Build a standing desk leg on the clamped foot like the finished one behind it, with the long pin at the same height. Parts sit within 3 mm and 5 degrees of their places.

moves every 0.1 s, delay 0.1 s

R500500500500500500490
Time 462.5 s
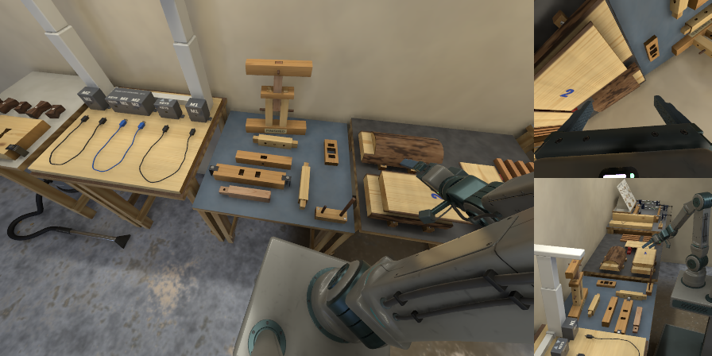C557 R610623334513566574421462548110e553519260

R503497504
R507493510499499500484
R504493520497495500500
R497496532495491500489
R488502534493487501500
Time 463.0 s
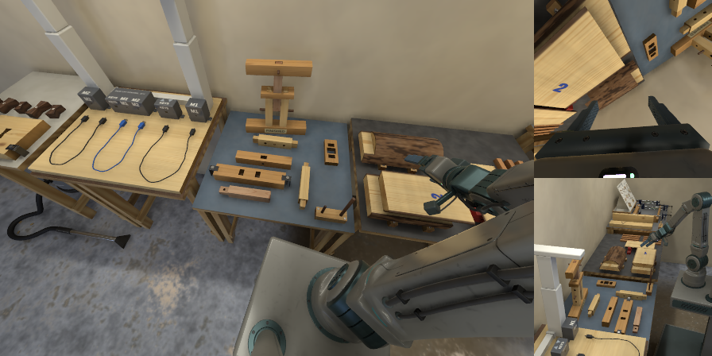C557 R611620343508569572418464544079e556519264

R482507529492484501490
R478510523492482501500
R477511520492482501490
R477512519492482501500
R476511519493482501500
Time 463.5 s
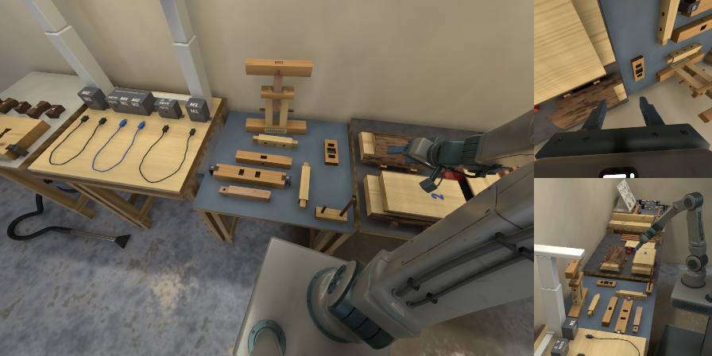C557 R598626357483580557407468518059e561521275

R476511520494482502500
R475512520495482502500
R475512520496481502500
R475512520497481503500
R474512521497481503500
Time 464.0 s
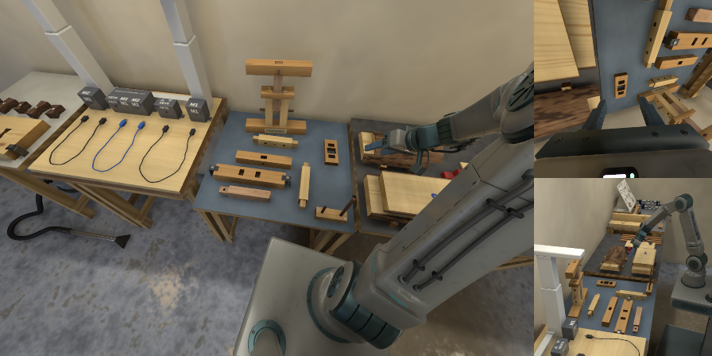C557 R586631367465584542407465492059e567527289

R473512522498481503500
R472511522499481503500
R471511522500481503500
R470511523501481503500
R468511524502482503500
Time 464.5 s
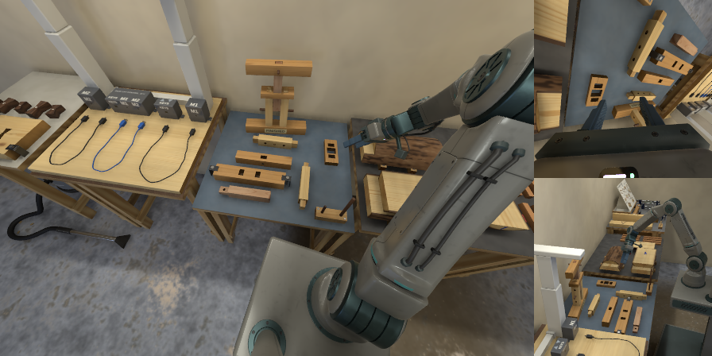C557 R571638379449582525417461460059e570535304

R467512524504482503500
R466512525505482503500
R464511526506482503500
R462511526507482503500
R461511525509483502500
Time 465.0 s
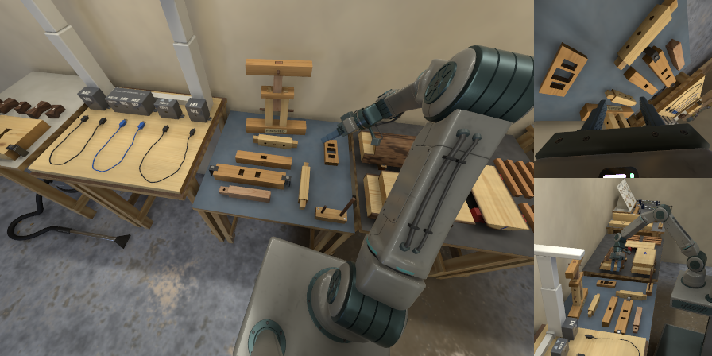C557 R552644392439578512438462432059e570546318

R460511526510484502500
R459510526511485501500
R458510526512485500500
R457509526513485500500
R458509526513486500500
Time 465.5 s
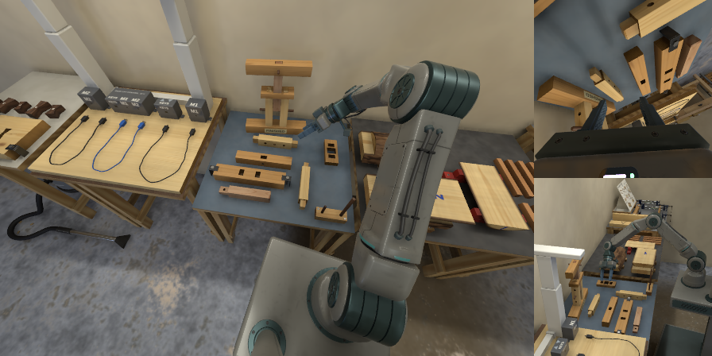C557 R529650406435575509462478410059e565557330

R458510526513487499500
R457511526514488499500
R458516524512490499500
R461522521509493499500
R470525515506496499500
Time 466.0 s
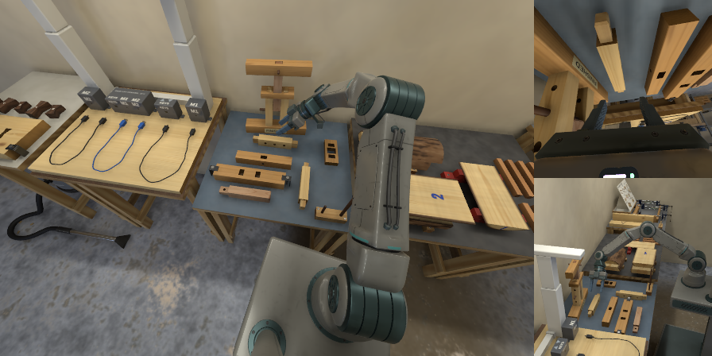C557 R505659420434574511483499401059e556569339

R483522507
R493514502
R498506500
hold
hold
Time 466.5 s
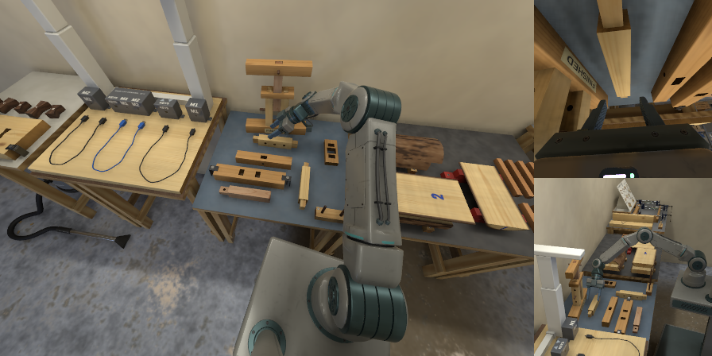C557 R502664421434574512483501401059e554574342

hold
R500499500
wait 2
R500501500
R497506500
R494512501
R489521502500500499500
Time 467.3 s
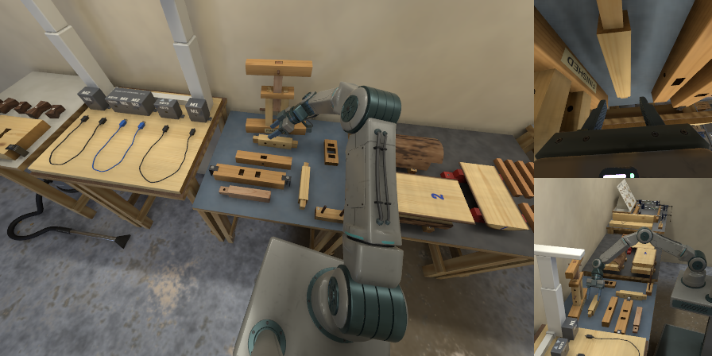C557 R500667422434574512483501401059e553576343

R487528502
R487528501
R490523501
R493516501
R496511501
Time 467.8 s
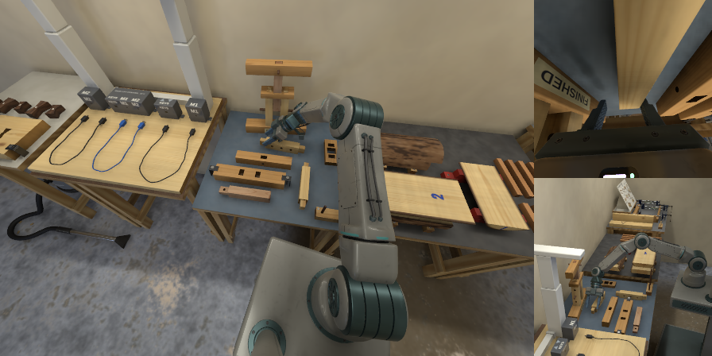C557 R495679422435575512483501401059e550585347

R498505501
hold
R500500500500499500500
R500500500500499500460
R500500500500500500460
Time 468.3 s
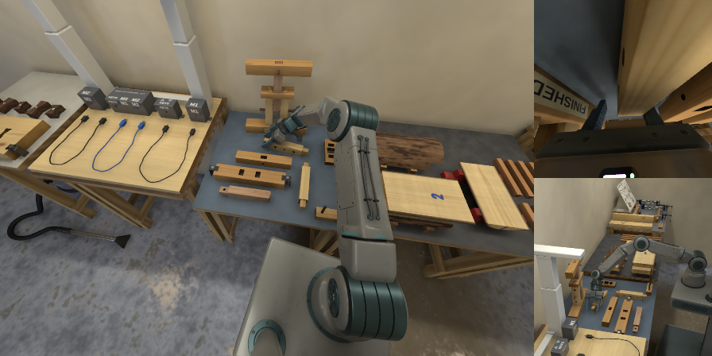C557 R494681423435575511484501401058e549587347

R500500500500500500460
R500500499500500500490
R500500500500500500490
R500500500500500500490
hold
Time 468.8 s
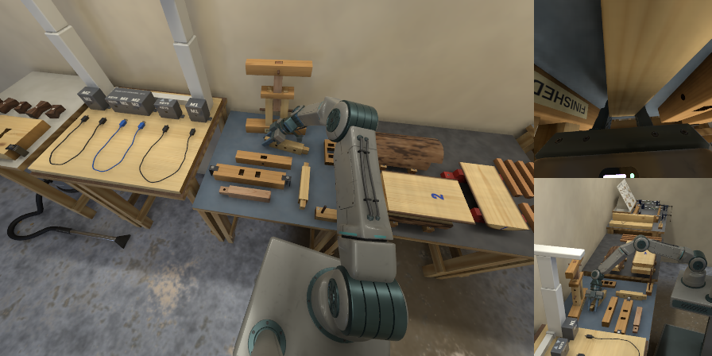C557 R494681423435575511484501401035e549587347

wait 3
R500492500
R500482500
R500471498504498498500
R500466495508496496500
R499471492512494493500
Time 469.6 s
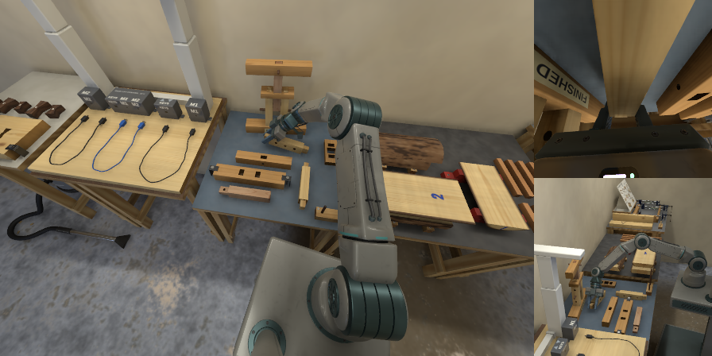C557 R494672422436576513486505401034e549577343

R499480490514493492500
R499488488514492491500
R499491486514492490500
R498492484514492489500
R498493484514492489500
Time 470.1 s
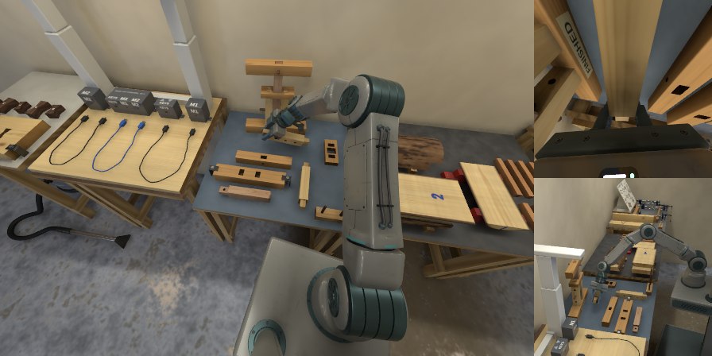C557 R493664416445580525502531405034e549562336

R498494484514492489500
R499495484513492489500
R499494484512491488500
R498493484512491488500
R498494483512492487500
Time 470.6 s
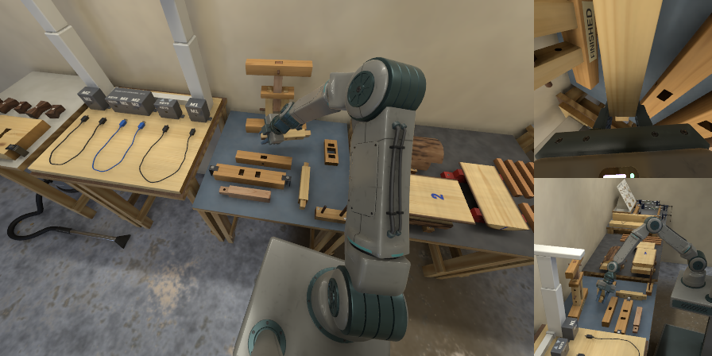C557 R492660406458582539527552419034e547552328

R498494483512492487500
R498494484511491486500
R499494484510491486500
R499494483510491486500
R499494483510492485500
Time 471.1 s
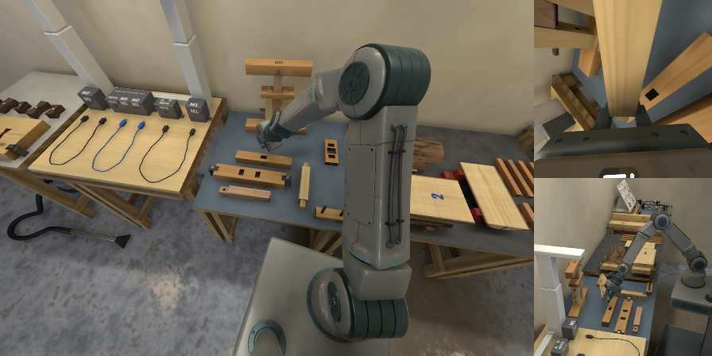C557 R491657398471581551553558438034e536543319

R498494484509492485500
R498493484509492484500
R499493483509492484500
R499493483508492484500
R499493484507492483500
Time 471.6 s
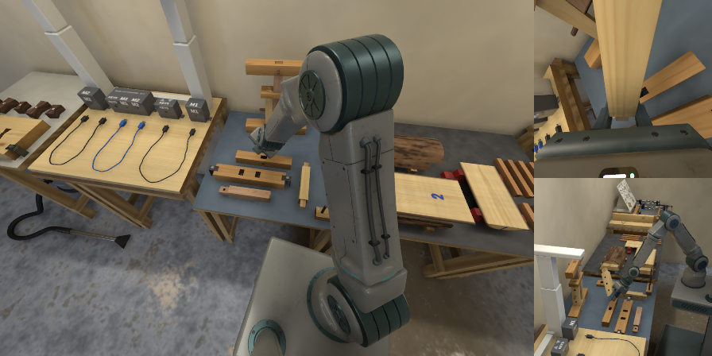C557 R490653390483578560574550455034e517537305

R499493484507492483500
R499492483507493483500
R499493483506493482500
R498493483506493482500
R498493483505493482500
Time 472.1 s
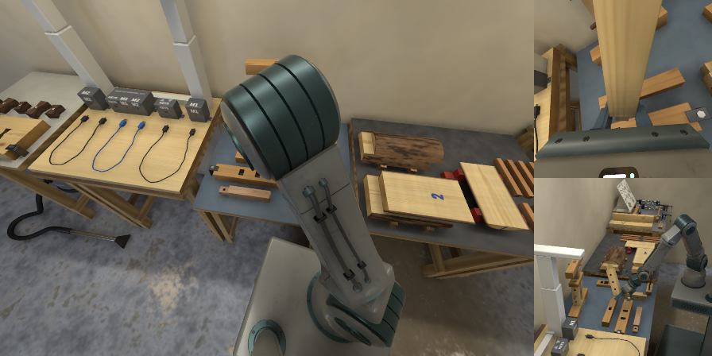C557 R489650381498574568591529471034e495538286

R499495482505493482500
R498499483505494483500
R498510486504495486500
R499520491502497489500
R501522496
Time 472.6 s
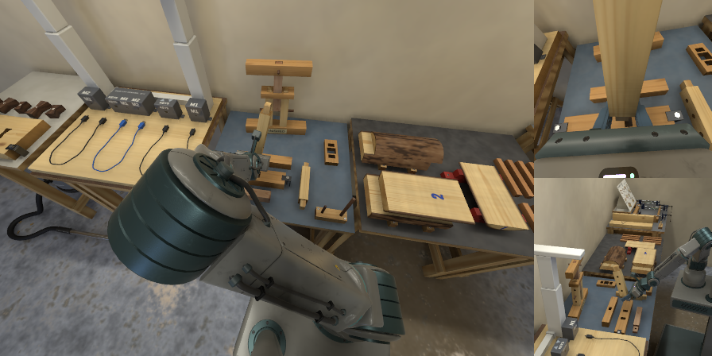C557 R488651372511567574599503483034e475550269

R500517498
R501508499
R500502499500499500500
R500500499
R501500500
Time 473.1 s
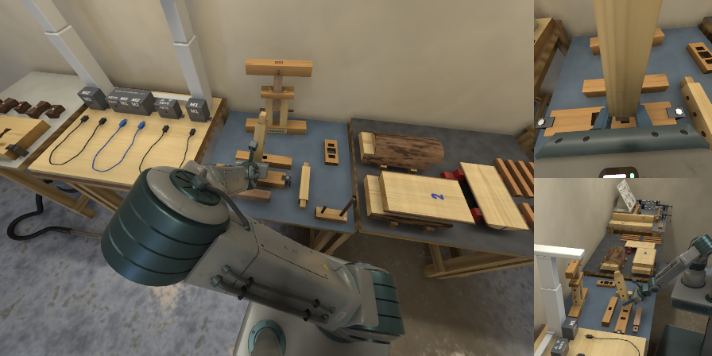C557 R488657371512566574599500484034e474552271

hold
hold
R507496499
R516493497498500499500
R530494495494499498500
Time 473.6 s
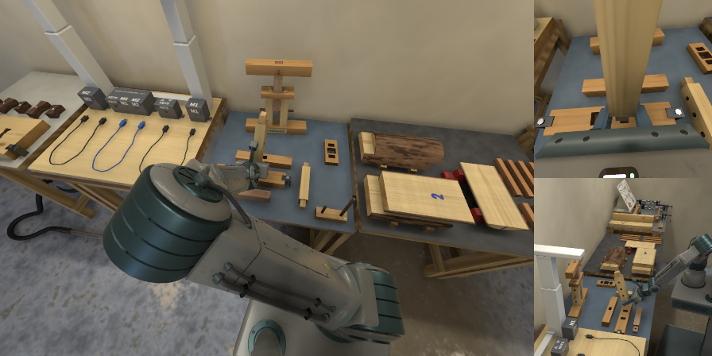C557 R491656371512567573599499484034e476550272

R540497493489498496500
R545501492486497495500
R545505490484496494500
R543507490482496494500
R542507491482496494500
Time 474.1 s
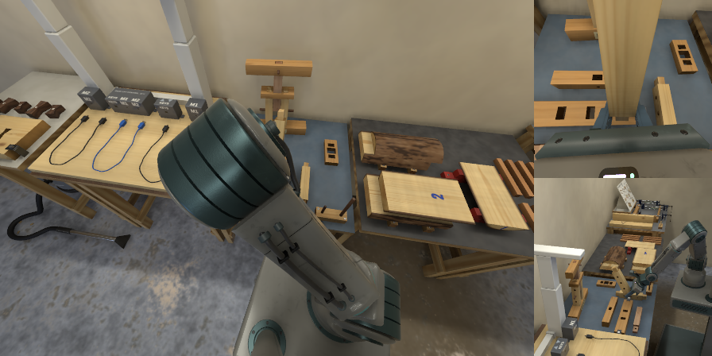C557 R512657367515580557599488491034e495538285

R540506492483495495500
R537506492483495496500
R536505492482495496500
R534505492482495496500
R532504492482495497500
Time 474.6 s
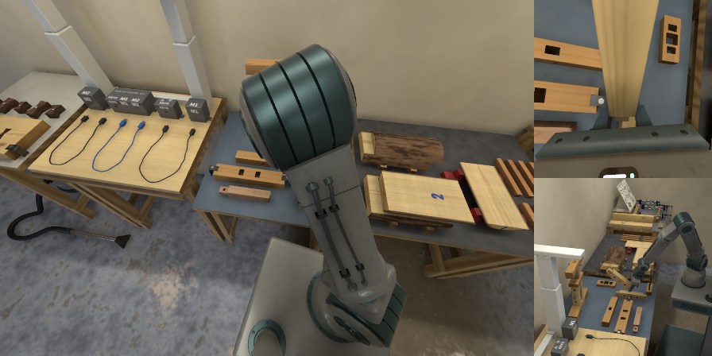C557 R533661363520593530597478507034e509535297

R531504492483494498500
R530504492483494499500
R530504492483494499500
R528504492482495500500
R527504493482495500500
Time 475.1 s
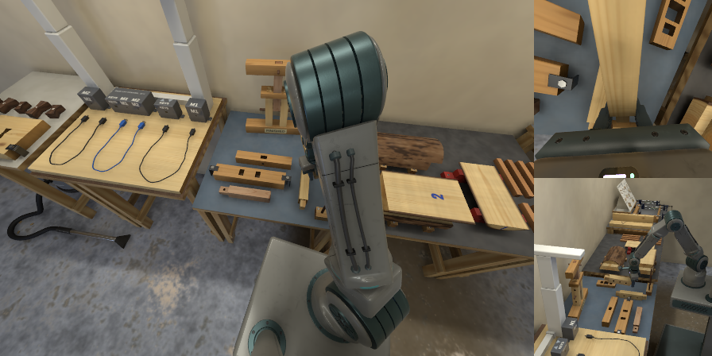C557 R551663358522598497594480526034e520538309

R526505493483494501500
R524507493483494501500e510518525
R522509493483495502500e508521527
R520512494483495503500
R517517494484495503500
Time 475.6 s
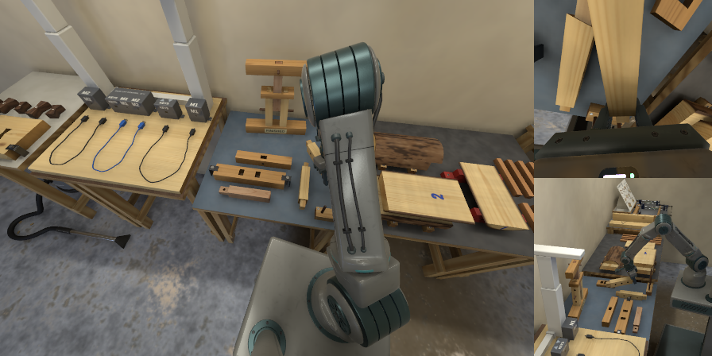C557 R563667355522593470591491540034e526549323

R514521495485495503500
R507521497490497502500
R503519499496499501500
R500515499
R500513499499500500500
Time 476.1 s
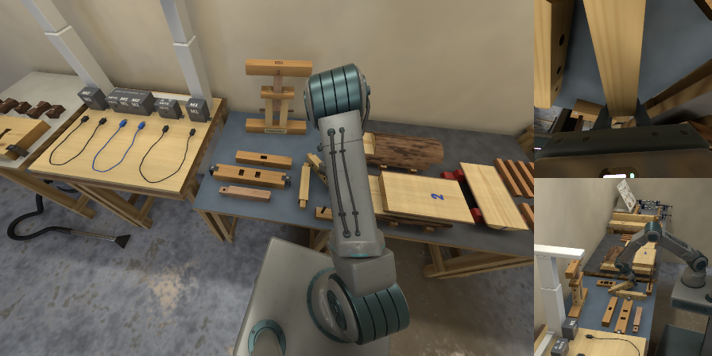C557 R568678354521587455589502546034e529560333

R500511500
R500510500
R500506500
hold
hold
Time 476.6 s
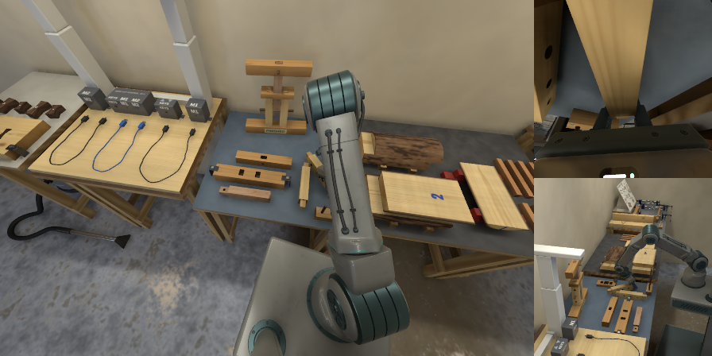C557 R567682354521586454589503545034e529563335

R500500500499499500525
hold
R500500500500500500500
hold
R500499501
R497498505
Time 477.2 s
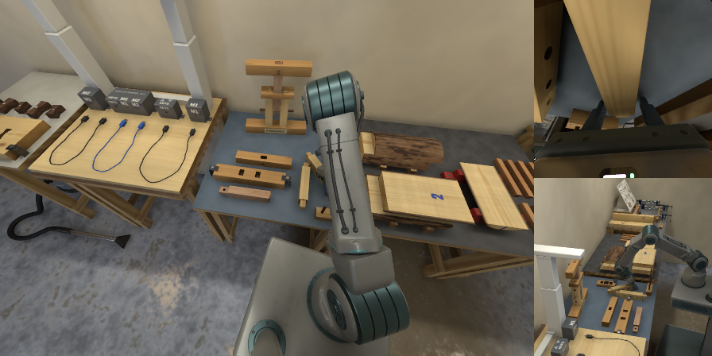C557 R567682354521586454589503546059e529563335

R494497512500501499500
R491498521500503498500
R489499527500503497500
R489500524500502497500
R492501516500502498500
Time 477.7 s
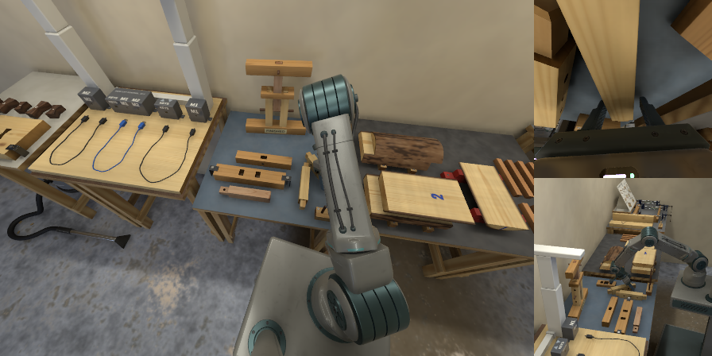C557 R563681363522585453590500543059e526568337

R496501508
hold
hold
R500500499501500500460
R500500500501500500460
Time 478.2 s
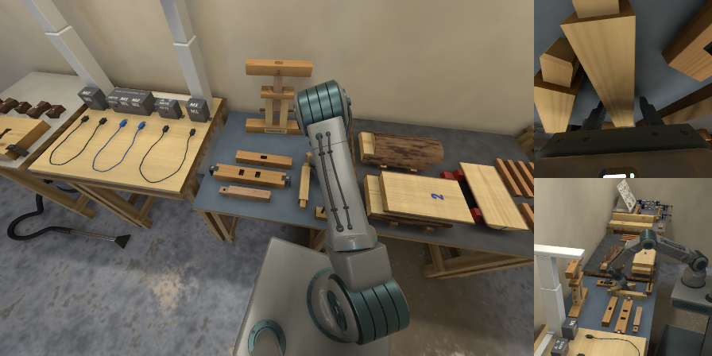C557 R562682366523585453591499541059e526569338

R500500500500500500460
R501500500500500500466
hold
hold
hold
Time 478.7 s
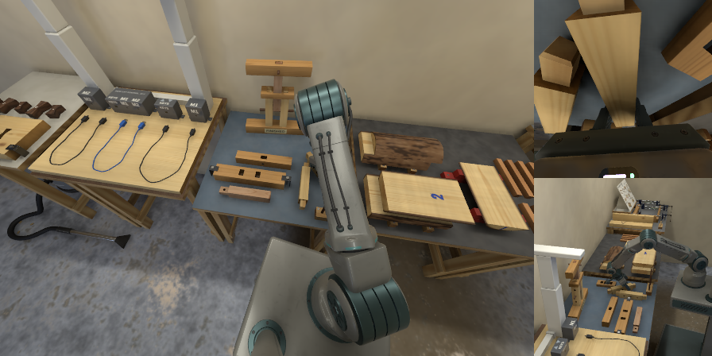C557 R562682366523586453591498542034e526569338

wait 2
R500492500
R499482500
R495470501503500502500e498477485
R491463503507501504500e500467478
R486467504511502507500e505464475
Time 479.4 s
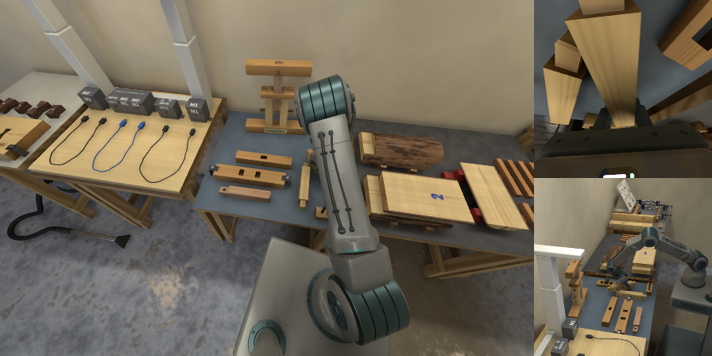C557 R560672366521587456591499541034e526560332

R482476505514504509500
R480483506515505510500
R479485506515506510500
R478486506515507509500
R477487507515508508500
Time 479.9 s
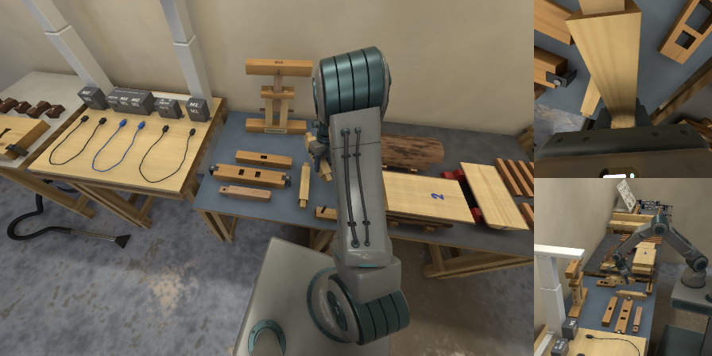C557 R550661369503598479594505534034e531544319

R475488506515509507500
R474489506516509507500
R473489506516509506500
R472490505515510504500
R471491505515511503500
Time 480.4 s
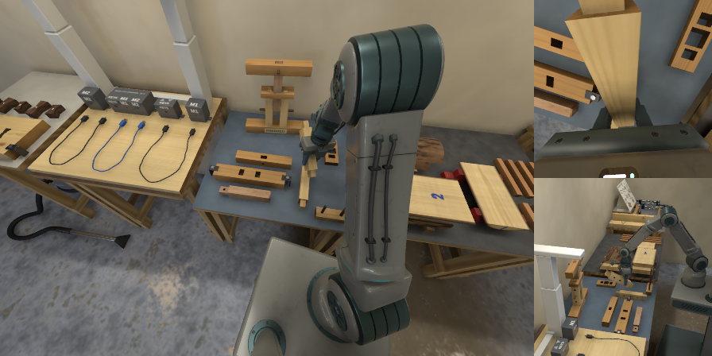C557 R536655372489599508598509520034e532534307

R470492504516510502500
R470493504516510501500
R469494503516510500500
R468494503517509499500
R466494503517509498500
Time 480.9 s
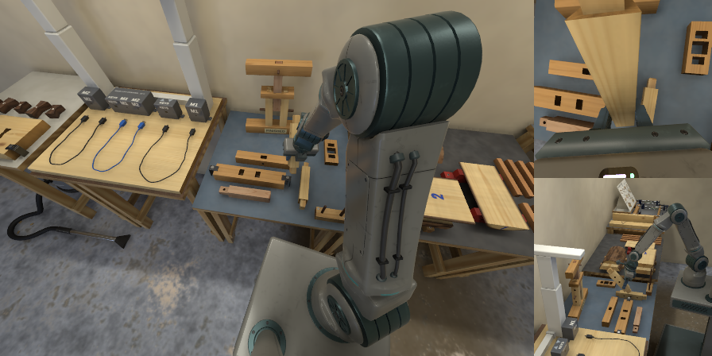C557 R520651374491592539600508503034e527529297

R465495503517508497500
R463496502517508496500
R461494502517507496500e456509484
R458494501517506496500e458512484
R456494501518505496500e455516483
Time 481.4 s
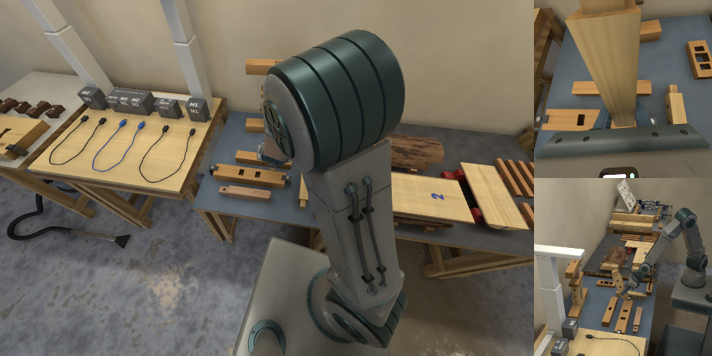C557 R500649375503575566599505491034e506533288

R451494500518505496500e454520482
R448496499516504496500e455523484
R451503497513502497500e459525487
R466513498509501498500
R482521499
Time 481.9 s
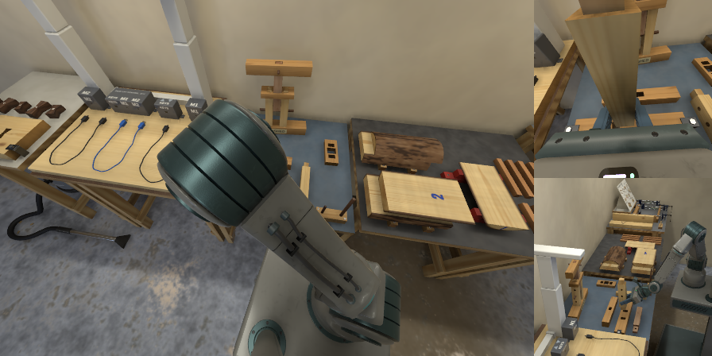C557 R474648374512554583599502485034e483546281

R494521500501500500500
R499516500
R500509500
hold
hold
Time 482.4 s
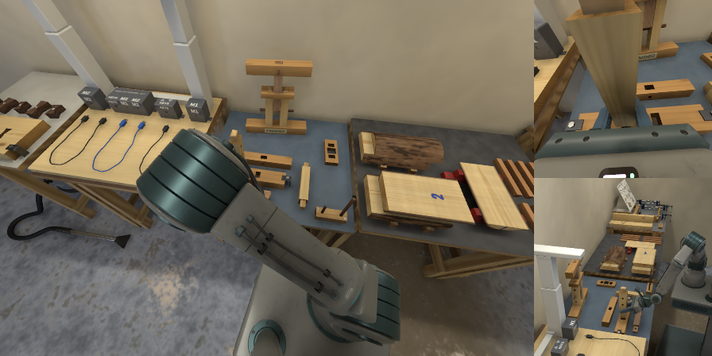C557 R471656374513552584599502484034e478551283

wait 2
R501501499
R501503499
R500505499
R500505500
R500505500
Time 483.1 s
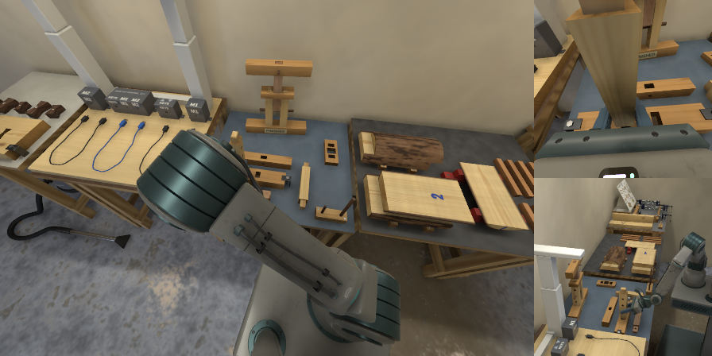C557 R471658374513552584599502484034e478552284

R500505500
R500505499
R500506500
R501506500
R501505500
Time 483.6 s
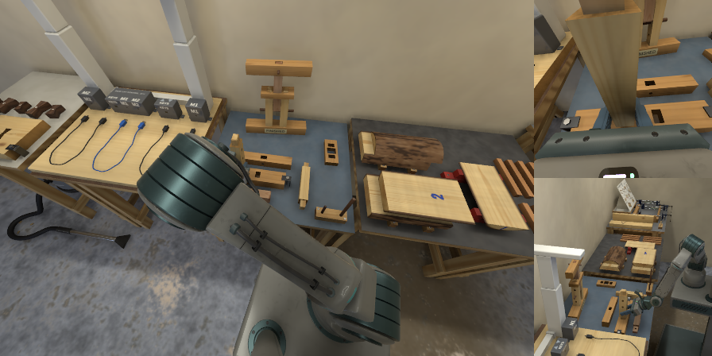C557 R471661374512552584599502484034e476555285

R500505499
R500505500
R500505500
R500505500
R500505500
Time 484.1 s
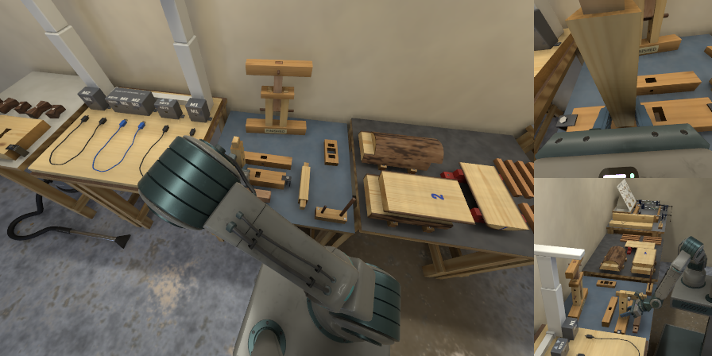C557 R471664374512552584599502484034e475557286

R500505500
R501504500
hold
R500500500500500500500
hold
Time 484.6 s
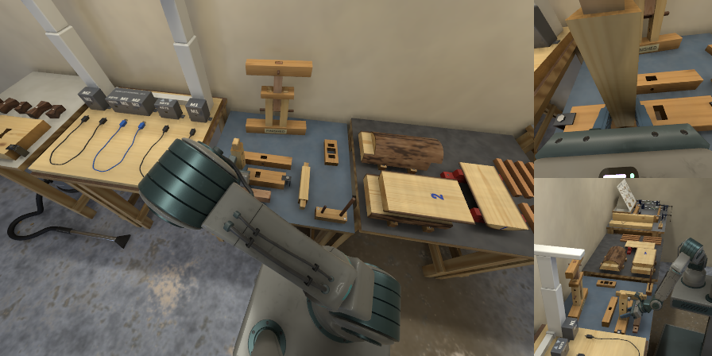C557 R471665374512552585599502484034e474558286

hold
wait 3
R500500500500500500514
hold
R501500500
hold
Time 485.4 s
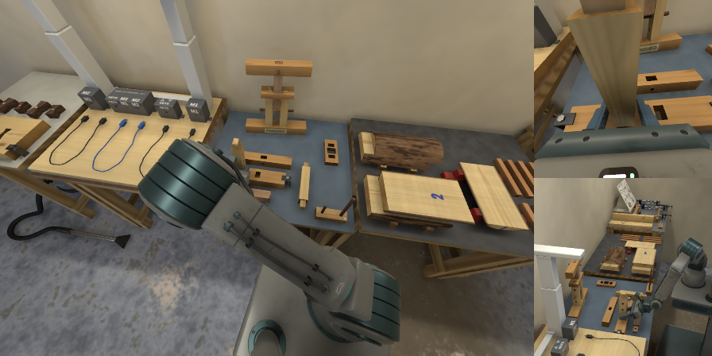C557 R471665374513552585599502484048e474558286

R500500499
R499499494
R498497486
R498493473
R501489463499500500503
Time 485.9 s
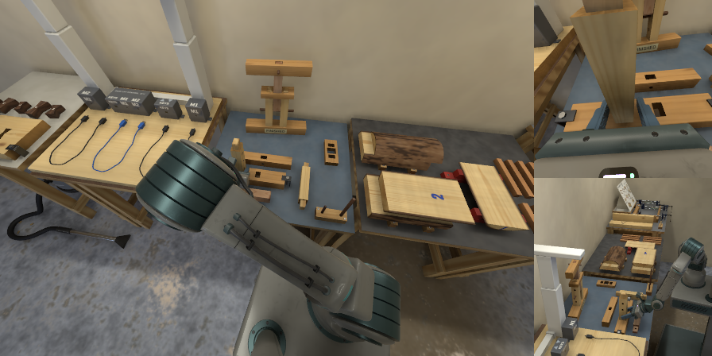C557 R471665370512552585599502484048e474556282

R517489468497500501500
R537490482494500501500
R550492495490500501500
R553494501486500502503
R549495503484500503500
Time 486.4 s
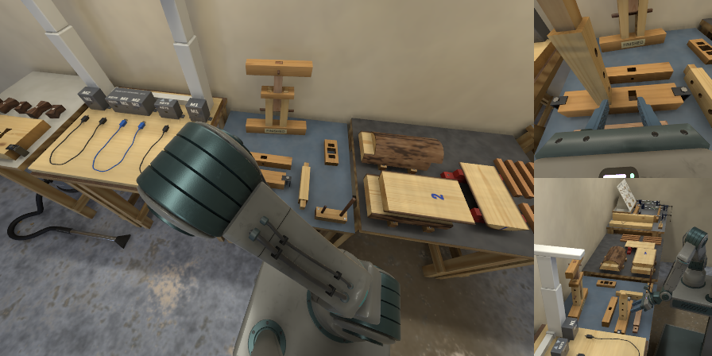C557 R486660359511561578599502485054e489542283

R544497503482501503500
R538497501481500503500
R533497500481500503504
R529498500481500503500
R525499500482500503500
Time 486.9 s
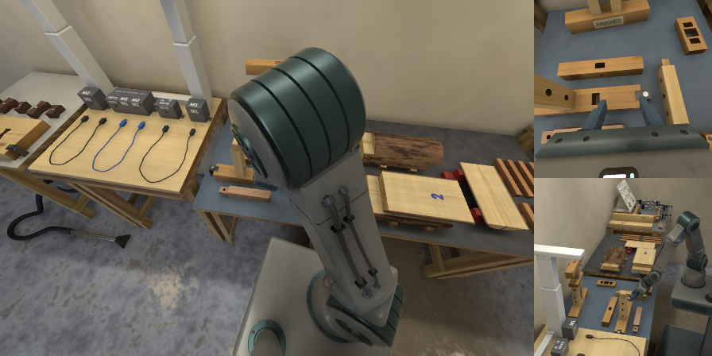C557 R508658360507584554599502484058e507532288

R523499499482500503500
R521499498481500503500
R519498498481501503500
R518498497481501503500
R518499497481500503500
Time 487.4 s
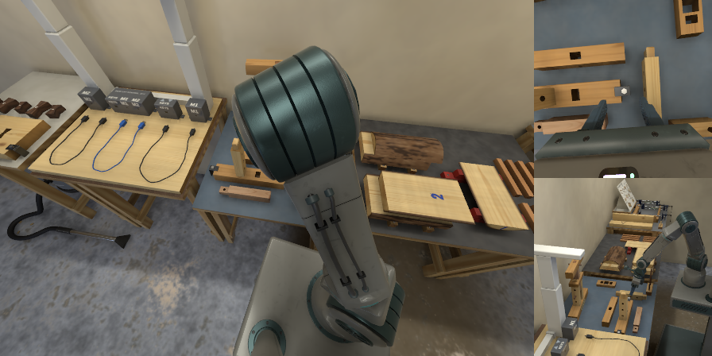C557 R520658360502597522599501483058e505535292

R517499497481500503500
R515498497481500503500
R514497496481500503500
R513498496482500503500
R513498496482500503500
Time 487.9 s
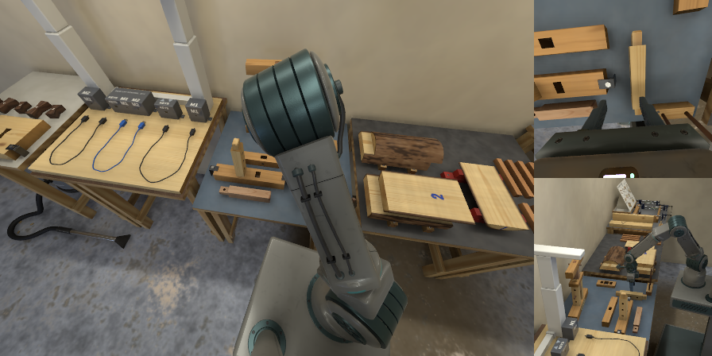C557 R528657358497599487599500483058e506542306

R513499496481500503500
R513501496481500503500
R512506494482500503500
R510512492484500503500
R506517492489500502500
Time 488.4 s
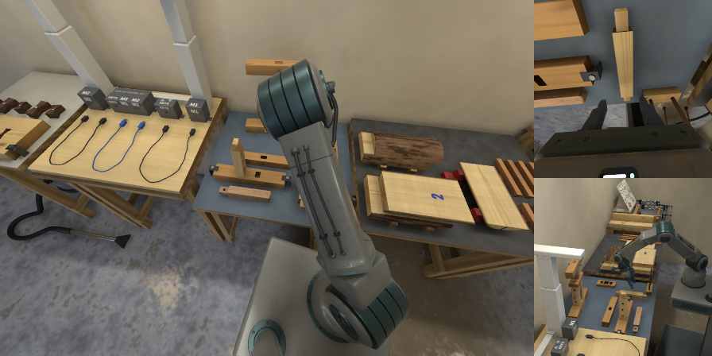C557 R535658355493589455599499484058e510554321

R501518493495500501500
R499511495
R500504498
hold
hold
